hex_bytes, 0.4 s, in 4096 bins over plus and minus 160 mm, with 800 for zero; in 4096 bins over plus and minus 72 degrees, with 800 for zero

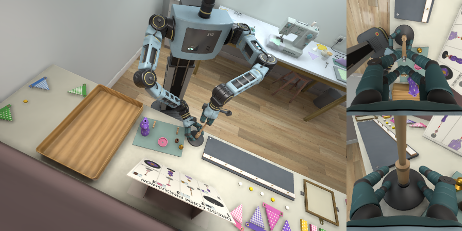R 302 895 401, 55 42 -72, -80 1 -61, 59, tips 19 -38 131, 19 37 131, -19 38 131, -19 -38 132. L 288 688 405, 0 100 -1, -27 -1 -96, 4, tips 19 10 131, 19 -10 131, -19 -5 130, -19 5 130. Base. Camera 937, 14 85 51, 99 -16 0

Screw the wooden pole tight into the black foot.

8008008008008008007948008008008008008008007F87F080080B7F084C74F8027F77F9D32FFF800800800800800800800800800800800800800800800
